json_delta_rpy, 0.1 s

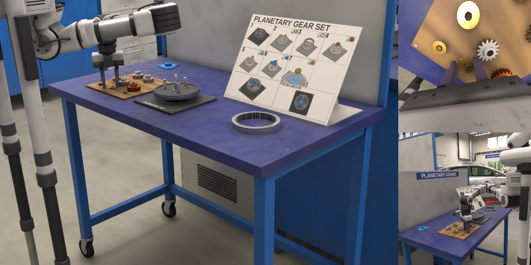R 504 145 20, 0 0 -100, 89 -46 0, 36. Base. Camera -322 -1540 549, 54 75 -37, 80 -60 -4

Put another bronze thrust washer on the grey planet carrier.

{"arm": {"rotation": {"roll": 0.1, "pitch": 0.2, "yaw": 0.0}, "grip": 0.14}}
